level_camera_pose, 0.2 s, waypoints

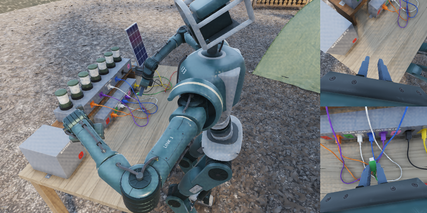R -150 701 1064, -38 92 5, 13 0 99, 17. L -285 590 569, -6 88 46, 99 1 12, 25. Base. Camera 813, -3 61 79, 100 5 0
R463675516462592505513500599017 L429648392494588546599501512025 B500500500

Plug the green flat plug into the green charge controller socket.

R453678509463593509525500597000 L429648392494588547599501512025
